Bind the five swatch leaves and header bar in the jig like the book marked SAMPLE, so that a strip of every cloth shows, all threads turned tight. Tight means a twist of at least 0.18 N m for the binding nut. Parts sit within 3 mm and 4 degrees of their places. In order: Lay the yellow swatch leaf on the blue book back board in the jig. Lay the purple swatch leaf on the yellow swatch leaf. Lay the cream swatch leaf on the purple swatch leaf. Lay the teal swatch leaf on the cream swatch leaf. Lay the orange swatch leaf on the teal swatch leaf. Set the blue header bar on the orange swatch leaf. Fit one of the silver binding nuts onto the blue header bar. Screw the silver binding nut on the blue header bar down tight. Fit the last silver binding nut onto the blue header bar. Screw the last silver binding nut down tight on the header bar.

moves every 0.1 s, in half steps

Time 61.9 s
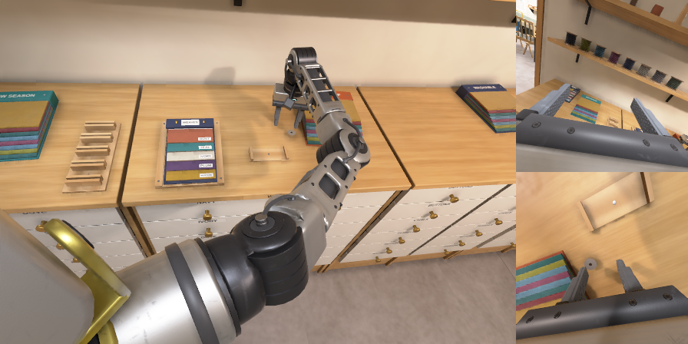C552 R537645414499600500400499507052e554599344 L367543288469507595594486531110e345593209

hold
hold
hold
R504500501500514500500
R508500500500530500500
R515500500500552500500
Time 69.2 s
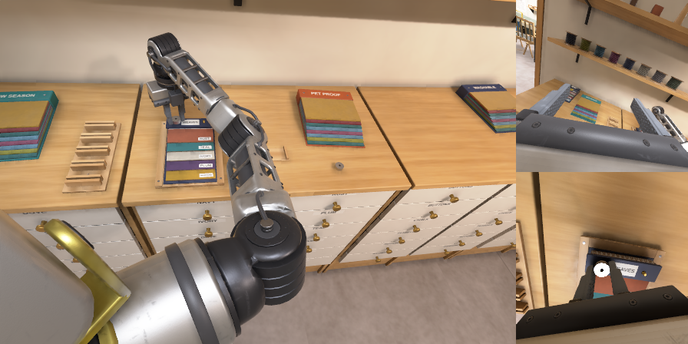C552 R454642406500600500590500543026e503605355 L367543288469507595594486531110e345593209

R500504500500616500500
R498504500500616500500e498500500
R498504500500616500500
R498504500500616500500e498500500
R498504500500616500500
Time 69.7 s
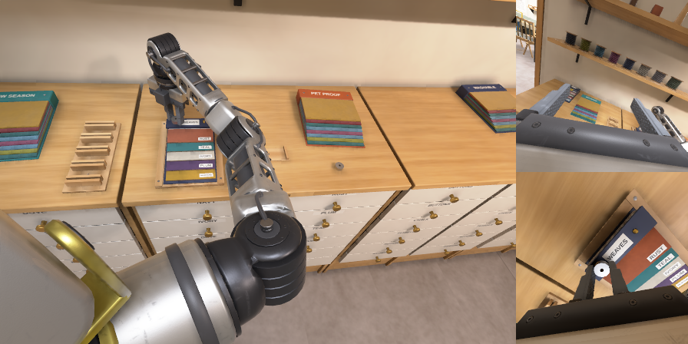C552 R454642406500600500582500443026e502605355 L367543288469507595594486531110e345593209

R500504500500616500500
R500504500500616500500e502498501
R498504500500616500500
R500504500500614500500
R500504500500608500500
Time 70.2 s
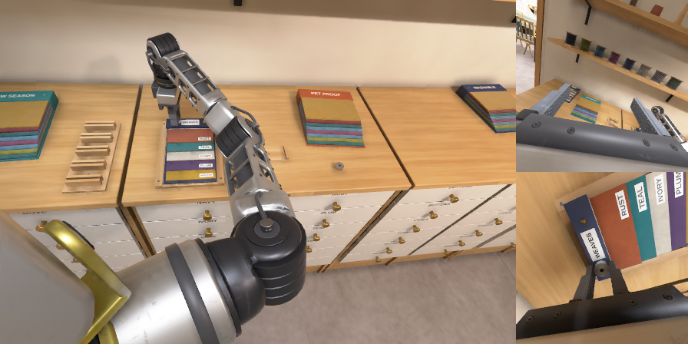C552 R454642406500600500491500400026e501606355 L367543288469507595594486531110e345593209

R500504500500570500500
hold
hold
hold
R500500500
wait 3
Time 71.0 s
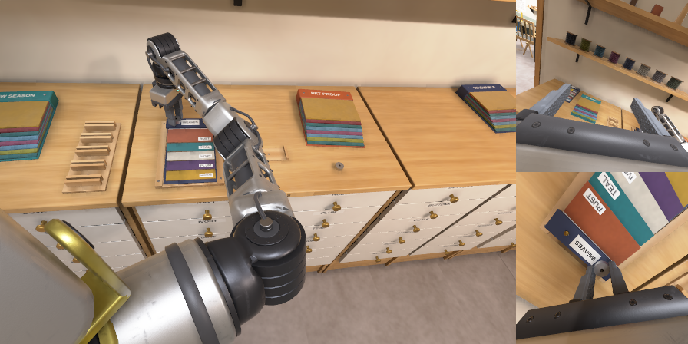C552 R454642406500600500462500408026e501606355 L367543288469507595594486531110e345593209

R500502500500456500519
R502502500500410500500
R502502500500388500500
R500500500498386500500
R500500500498388500500
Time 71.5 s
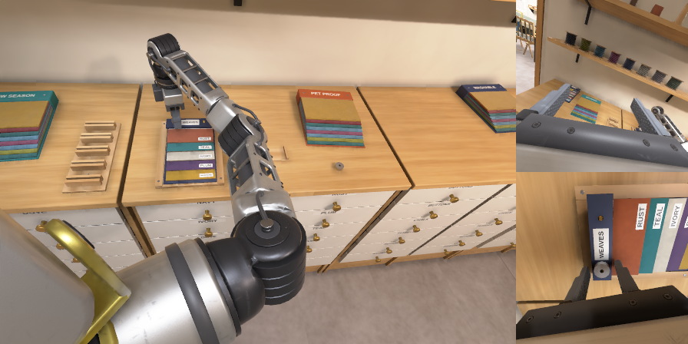C552 R454643406500600500543500410045e503604356 L367543288469507595594486531110e345593209

R500500500500388500500
R500500500500386502500
R500498500500386502500
R500500500500388500500
R498500500500388500500
